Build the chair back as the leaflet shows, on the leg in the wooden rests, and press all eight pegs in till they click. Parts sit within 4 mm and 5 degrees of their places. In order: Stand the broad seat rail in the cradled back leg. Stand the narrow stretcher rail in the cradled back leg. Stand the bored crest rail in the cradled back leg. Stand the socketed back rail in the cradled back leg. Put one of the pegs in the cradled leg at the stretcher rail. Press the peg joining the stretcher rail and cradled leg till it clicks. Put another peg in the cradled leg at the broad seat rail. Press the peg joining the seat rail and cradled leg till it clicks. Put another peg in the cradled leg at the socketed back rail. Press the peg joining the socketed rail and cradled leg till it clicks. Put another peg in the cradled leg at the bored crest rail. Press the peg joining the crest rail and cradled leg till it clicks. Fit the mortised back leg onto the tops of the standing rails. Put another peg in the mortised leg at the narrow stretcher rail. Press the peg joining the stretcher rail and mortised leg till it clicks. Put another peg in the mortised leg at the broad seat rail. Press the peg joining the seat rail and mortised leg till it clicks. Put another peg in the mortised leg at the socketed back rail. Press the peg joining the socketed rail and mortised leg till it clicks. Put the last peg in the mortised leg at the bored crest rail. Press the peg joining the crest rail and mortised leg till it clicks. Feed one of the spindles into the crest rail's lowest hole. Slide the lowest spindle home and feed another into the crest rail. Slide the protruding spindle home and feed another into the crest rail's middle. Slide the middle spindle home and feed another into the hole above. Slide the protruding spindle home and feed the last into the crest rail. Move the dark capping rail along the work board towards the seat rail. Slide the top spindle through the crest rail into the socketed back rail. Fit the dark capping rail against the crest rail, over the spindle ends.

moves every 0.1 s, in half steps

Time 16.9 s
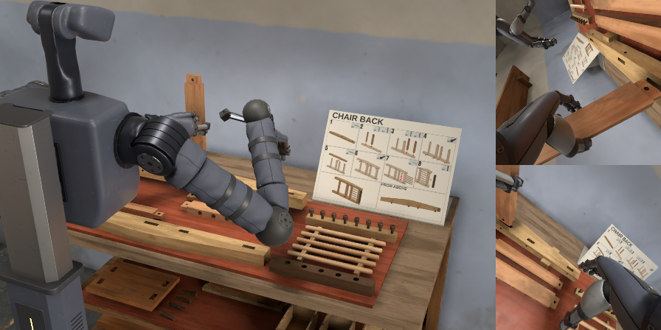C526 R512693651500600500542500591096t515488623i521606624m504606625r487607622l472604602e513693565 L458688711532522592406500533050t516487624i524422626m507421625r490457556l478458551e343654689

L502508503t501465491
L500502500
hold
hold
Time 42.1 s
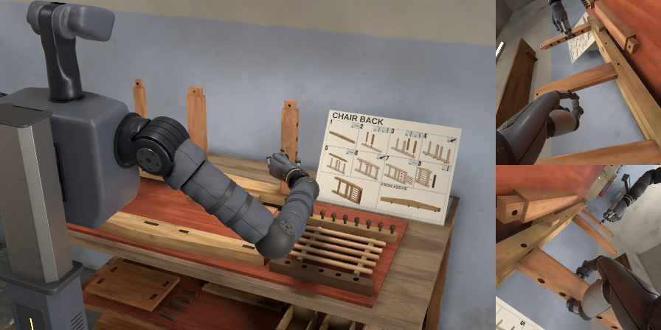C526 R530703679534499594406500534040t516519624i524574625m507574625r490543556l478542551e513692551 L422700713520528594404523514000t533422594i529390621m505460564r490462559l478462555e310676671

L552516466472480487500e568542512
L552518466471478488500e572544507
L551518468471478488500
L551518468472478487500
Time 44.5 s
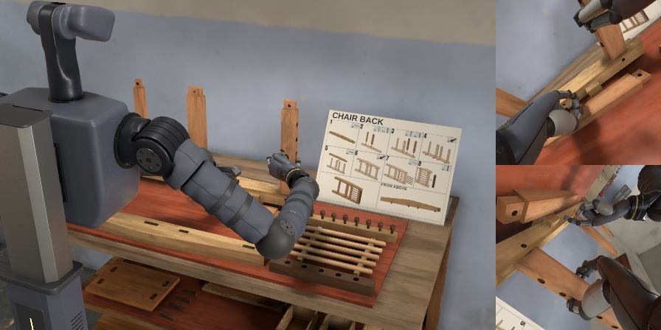C526 R530704679534499594406500534040t515519624i524574625m507574625r490543556l478542551e513692551 L481735674503600508458508410000t533422594i529390621m505460564r490462559l478462555e388693656

L501514504e499490513
Le499492510
hold
hold
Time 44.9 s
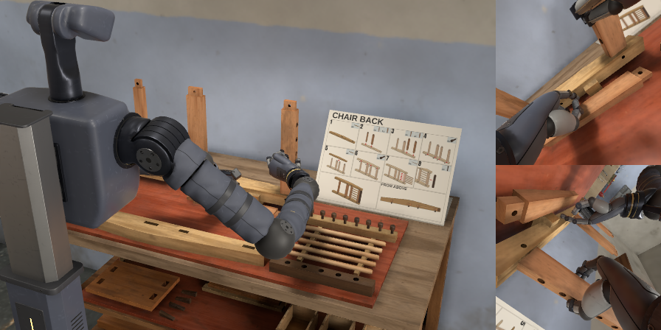C526 R530704679534499594406500534040t515519624i524574625m507574625r490543556l478542551e513692551 L481737675504600508458508409000t533422594i529390621m505460564r490462559l478462555e388692658

hold
R500502500t502520495i499490498m499490497 L500512500e501494504
Rt500501500i500499500m500499500 L500524500e502490511
Rt500499500i500502500m500501500 L500522500e502490511
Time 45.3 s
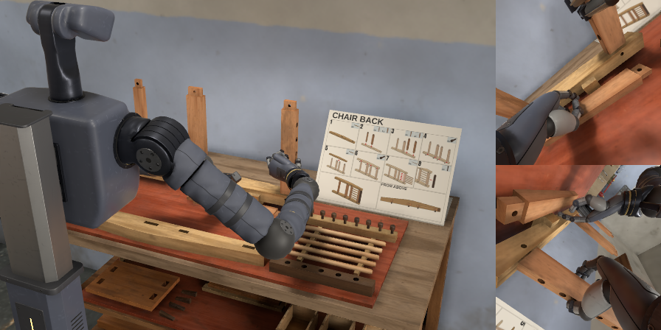C526 R530704679534499594406500534043t515518625i524575625m506575625r490543556l478542551e513692551 L481740675504600508458509410000t533422594i529390621m505460564r490462559l478462555e388691659

Rt500498500i500503500m501503500 L500516500e500492507
Rt501497500i500504500m500504500 L498508497e500492507
R498500497t501491499i500508500m500508500r500499502l500499501 L496504491e498492508
R491498479501500497500t500490500i500509500m500510500r500496504l501497503 L495502489e498492508
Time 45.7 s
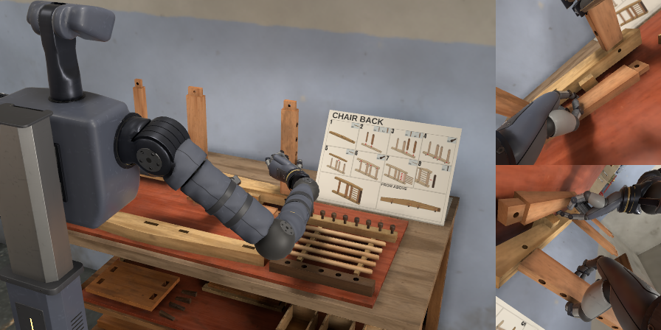C526 R529704678534499594406500534055t516512624i524581625m507581625r490543557l478541551e513692551 L481742673504600508458509410000t533422594i529389621m505460564r490462559l478462555e388689660

R485498459t500493500i500505500m500506500r500499505l500499504 L495500489e498492508
R485500455500500500500t499498500m500501500r500499503l500499503 L494498487i500502501e498492508
R487498463t500501500r500501505l500499506 L494498487e497494507
R492498481 L492500484i499503501e497498502
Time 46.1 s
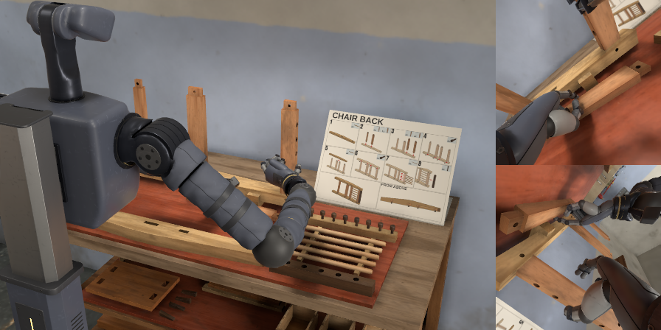C526 R526704669534499594406500534062t515508624i524585625m507585625r490541562l478539557e512691542 L480742671504600508458509410000t533422594i529388621m505460564r490462559l478462555e388687662

R497500495 L490500478e494504499
Rr500500502 L488502474e494506499
L489502476i500503501
Rr500499501 L493500486
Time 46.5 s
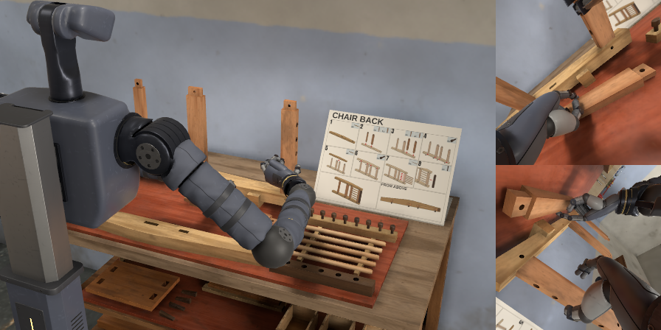C526 R526704669534499594406500534061t515509624i524585625m507585625r490541565l478539559e511691541 L477742666504600508458509410000t533422594i529389621m505460564r490462559l478462555e387688662

Rr500499501 L497496495
L500486500
L501474502
L501464502
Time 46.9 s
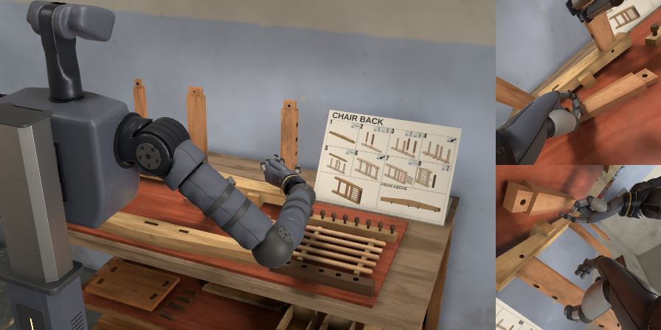C526 R526704669534499594406500534061t515509624i524585625m507585625r490540566l478539559e511691541 L477738666504600508458509410000t533422594i529392622m505460564r490462559l478462555e387688663

L501460504i500499500
L501466504i500498500
L501476502
L500488500
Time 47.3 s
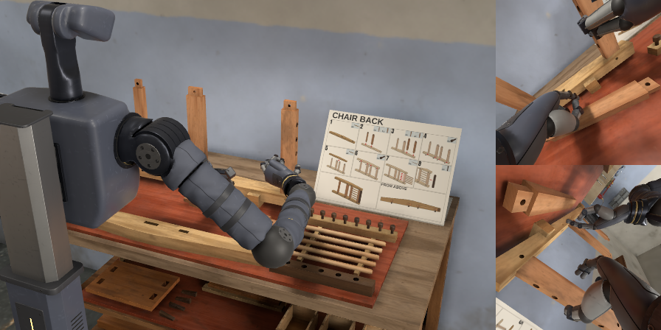C526 R526704669534499594406500534061t515509624i524585625m507585625r490540566l478539559e511691541 L478732666504600508458508410000t533422594i529390622m505460564r490462559l478462555e387685664

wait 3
Ri500501500
Rt500495501i498506501m499489498
Rt500488501i495514501m498468479
Rt500482499i494518499m499462461
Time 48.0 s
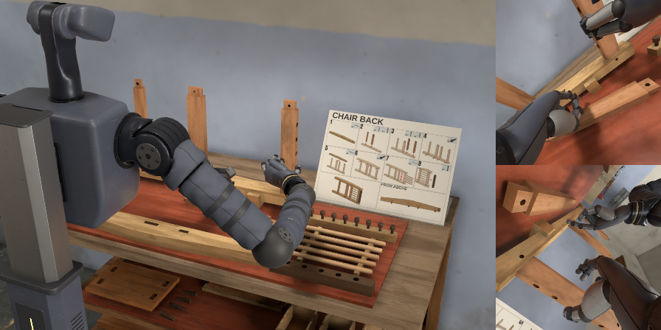C526 R526704669534499594406500534063t515503625i522592627m505571621r490540566l478539559e511691541 L478732666504600508458508410000t533422594i529390622m505460564r490462559l478462555e387685664

Rt500484498i494514497m501473456
Ri496507498m501489470
hold
Rm500499495
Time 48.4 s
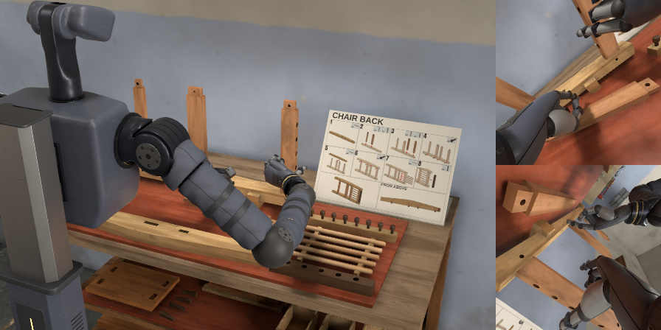C526 R526704669534499594406500534071t515488623i516605624m506544576r490540566l478539559e511691541 L478732666504600508458508410000t533422594i529390622m505460564r490462559l478462555e387685664

Ri499501500
hold
Lt500501502
Lt499515515i498501500m500501512
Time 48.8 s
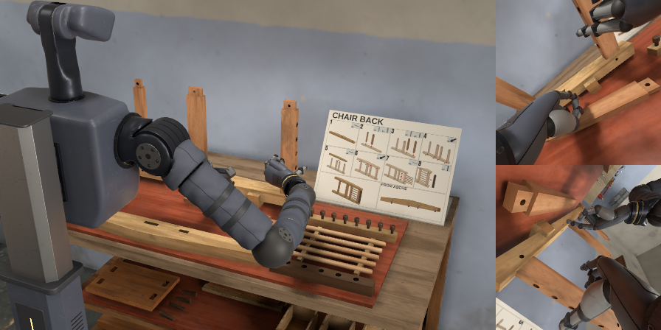C526 R526704669534499594406500534071t515488623i515604624m506543574r490540566l478539559e511691541 L478732666504600508458508410000t533422595i529390622m505460564r490462559l478462555e387685664

Lt493544531i497502502m500490541r500500502l500500501
Lt487572529i496503502m500459557r500499504l501500502
Lt486573515i497504502m501436547r500498506
Lt487551500i498503501m501443522l501499503
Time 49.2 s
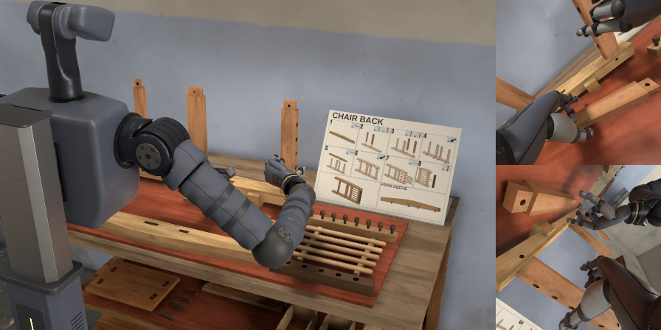C526 R526704669534499594406500534071t515488623i515604624m506543574r490540566l478539559e511691541 L478732666504600508458508410060t522486628i525395624m506427622r490461563l479462557e387685664

Lt493526495m501467503r500499503l500499503
hold
Lm500496500
R502500499501502502500t500510501i500494501 L501502504500502500500t499491501i500505500m500507500
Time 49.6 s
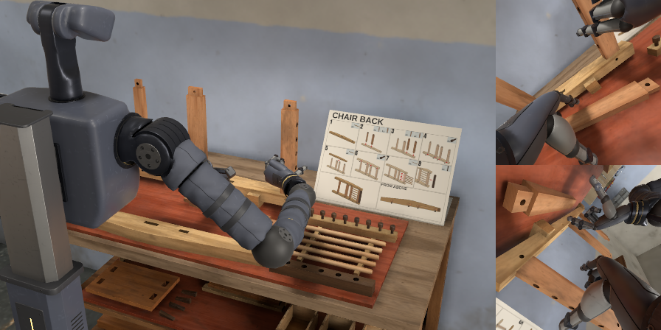C526 R526704669534499594406500534071t515488623i515604624m506543574r490540566l478539559e511691541 L478732666504600508458508410096t515512623i524397625m507394625r490460566l478461559e387685664

R508502494500506507500t500517501i500488501 L501506516497506502500t500483501i500511500m500513500
R513504491500508514500i500488501 L502510525495510503500t500484501
R520504487501512523500t500513500i500493499 L503514534492512503500t500488500m500512500e491484518
R528506484500516529500t500514500i500492499 L504516536491514504500t500493500i500507499m500512500e494476523
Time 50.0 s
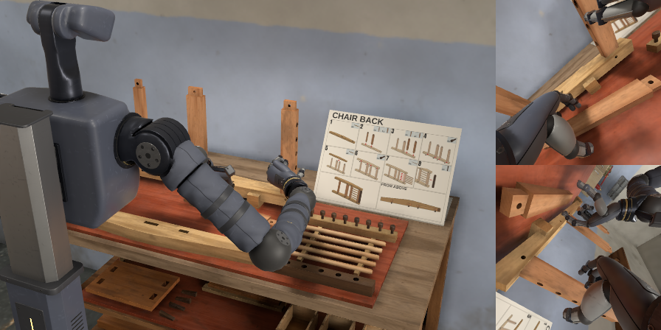C526 R530705667539502592409490540047t515505624i515590626m506543574r490540566l478539559e509693539 L478734671502600504452504412071t515495624i524408625m506408625r490460566l478461559e386684667

R529506483498516530500t500515500i500490499 L503512529492512503500t500496500i500505500m500508500e496478519
R531506482499518532500t500513500i500488500 L502506521497508502500t500484499i500507500r500499499l501499499e497482514
R530504480501518531500t500510500i500488500 L501504509t500496500m500504500r500500501l501500500e500490507
R528506481499518532500t500508500i500488500 Li500505500r500500501
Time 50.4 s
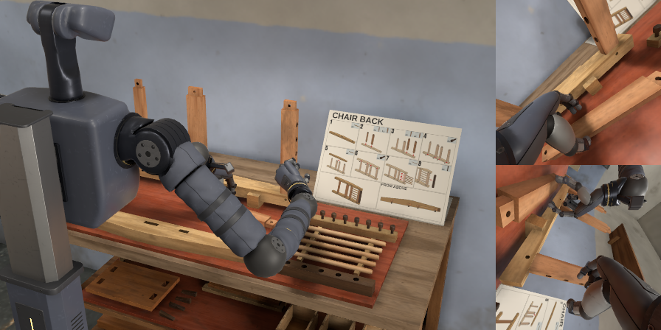C526 R537706663549513586419470551025t515521624i515578625m506543574r490540566l478539559e507694536 L479736676500600500446500416052t515483624i524415625m506416625r490460565l479461559e386680670

R531504482499518532500t500498500i500497500 Lm500503500r500500501l500500501
R531506482501518531500t501511498i501487498m500500498r500500499l501501499 Li500503500
R531506482501518531500t500502500i500496500m500501500r500500501l501500500
R533506481499518532500
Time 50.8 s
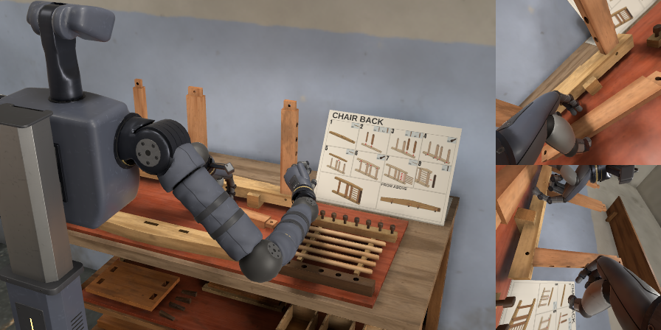C526 R544708658555526579437452560012t516528623i516566624m506543573r490540565l479539559e504695533 L479736676500600500447500415053t515487624i524419625m506419625r490460566l479461560e386680670

R531504482499518532500t500508498i501492498m500500501r500500499
R531504482499518532500t499498500i499501500r500500499
R531506482499518532500t500507499i500493499m500500499
R534504482499518532500t500495502i499505502m500500501r500500501
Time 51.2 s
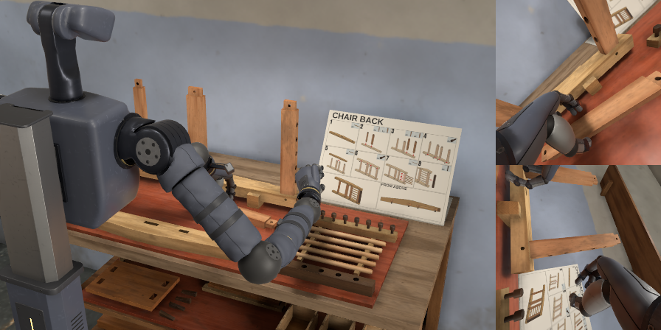C526 R551710654557540571459439568010t515529623i515565625m506544574r490540565l479539559e504694531 L479736676500600500447500415053t515487624i524419625m506419625r490460566l479461560e386680670

R534504482499518532500t500497501
R533506481501518531500m500500501
R533506481501518531500
R534504482499518532500
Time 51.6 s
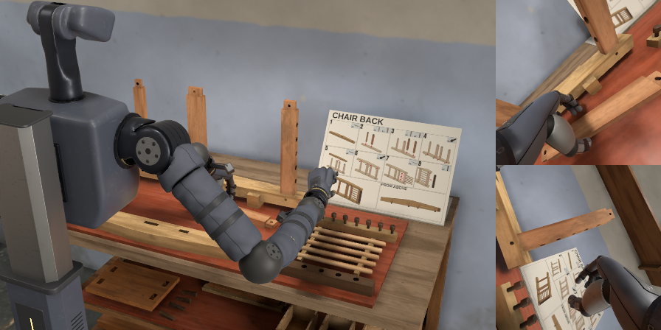C526 R559712649555554564484432571014t515527624i515567626m506544575r490540566l479539559e505693530 L479736676500600500447500415053t515487624i524419625m506419625r490460566l479461560e386680670

R534504482499518532500
R534506482499518532500
R534506482499518532500
R534504482499518532500
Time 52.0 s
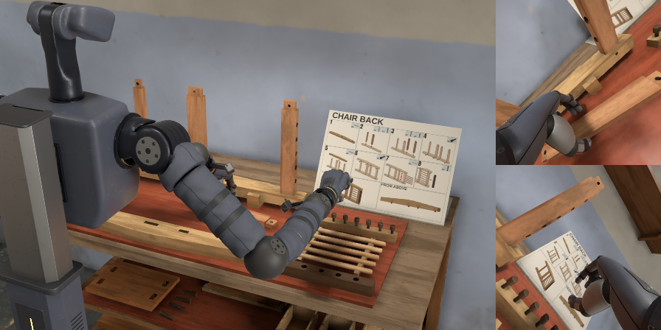C526 R566714645548567557511431572014t515527624i515567626m506544575r490540566l479539559e508689529 L479736676500600500447500415053t515487624i524419625m506419625r490460566l479461560e386680670

R533504481499518532500
R534504480499518532500
R536506481498518530500
R536506481498518530500
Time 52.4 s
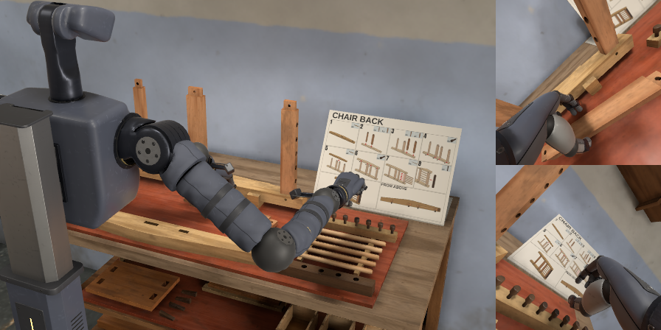C526 R573715641538577551537437569014t515527624i515567626m506544575r490540566l479539559e512684528 L479736676500600500447500415053t515487624i524419625m506419625r490460566l479461560e386680670

R536506481499518532500
R536506481499518532500
R534506482499516532500e529454504
R536506481499516532500e530448506
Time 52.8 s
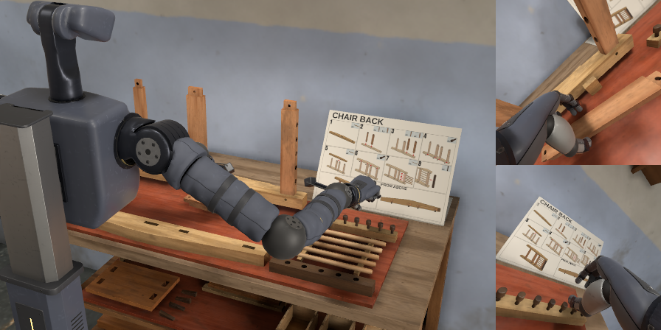C526 R580717636524585546560449562014t515527624i515567626m506544575r490540566l479539559e518676529 L479736676500600500447500415053t515487624i524419625m506419625r490460566l479461560e386680670

R536506481499518532500e528450510
R536506481499518532500e528450513
R537506480499518532500e525454517
R537506480499518532500e522458519
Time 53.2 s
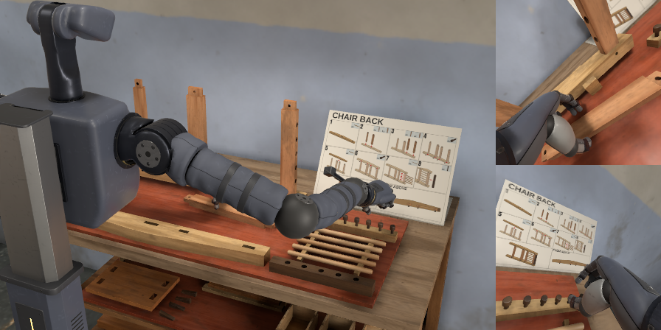C526 R588719632509589544578466553014t515527624i515567626m506544575r490540566l479539559e524665532 L479736676500600500447500415053t515487624i524419625m506419625r490460566l479461560e386680670

R536508478499518532500e518470519
R538508477498518530500e512490521
R537508480498518530500
R537514487500516529500
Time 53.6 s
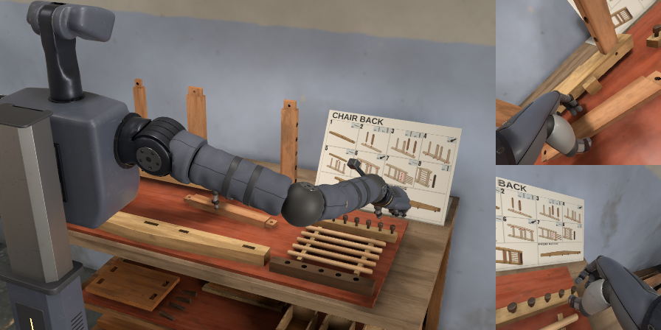C526 R596721627494590544590486541014t515527624i515567626m506544575r490540566l479539559e526662537 L479736676500600500447500415053t515487624i524419625m506419625r490460566l479461560e386680670

R536536507501514523500
R531548525500510514500
R519544528500504507500
R509528521
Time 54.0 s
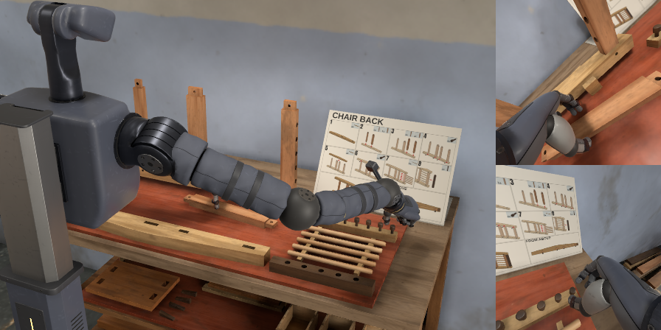C526 R602729631485588545594499535014t515527624i515567626m506544575r490540566l479539559e526672550 L479736676500600500447500415053t515487624i524419625m506419625r490460566l479461560e386680670

R504512509
hold
hold
hold
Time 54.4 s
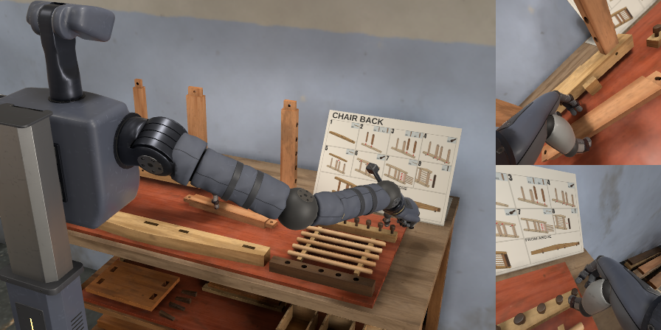C526 R602731632485588545594498535014t515527624i515567626m506544575r490540566l479539559e525674553 L479736676500600500447500415053t515487624i524419625m506419625r490460566l479461560e386680670

hold
R500500500
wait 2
L498512501
L498526501
